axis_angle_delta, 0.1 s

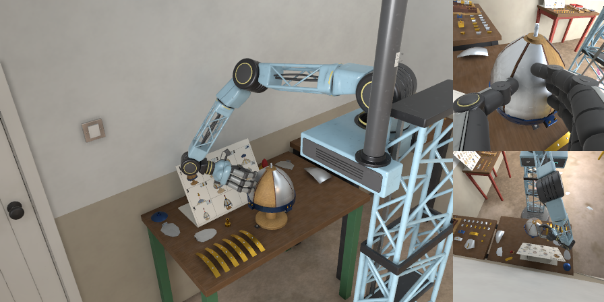R 580 114 240, -48 -80 -37, -87 50 5, 45, tips 0 -28 175, 30 12 174, 0 40 179, -30 45 178. Base. Camera -583 1009 1200, 73 -48 -49, -58 -81 -6

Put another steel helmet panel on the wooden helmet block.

position: 0.0 0.0 -0.1; rotation: -0.54 -0.43 0.72 0.1; gripper: 5.5; thumb: 0.0 -1.4 0.1; index: 0.0 2.6 0.5; middle: 0.0 0.2 -0.1; ring: 0.0 -0.3 0.0
base: 0.0 0.0 0.0
